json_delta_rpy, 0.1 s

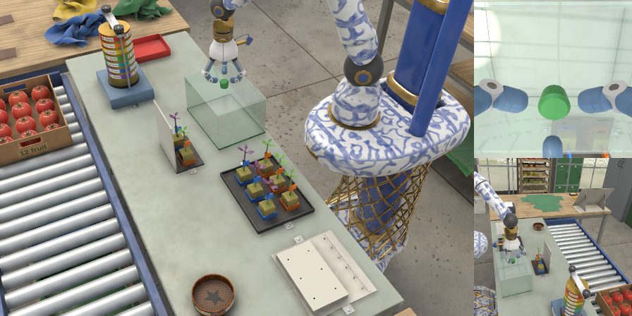R 368 -282 181, 0 0 -100, 45 89 0, 46, tips 0 -31 133, 27 15 132, -27 15 132. Base. Camera 909 907 1105, -32 -64 -70, -90 44 0

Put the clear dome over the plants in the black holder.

{"arm": {"position": {"x": 0.2, "y": -0.3, "z": -6.2}, "grip": 0.29, "thumb": {"thumb_x": 0.0, "thumb_y": 2.4, "thumb_z": 0.0}, "index": {"index_x": -2.0, "index_y": -1.0, "index_z": 0.0}, "middle": {"middle_x": 1.9, "middle_y": -0.9, "middle_z": 0.0}}}
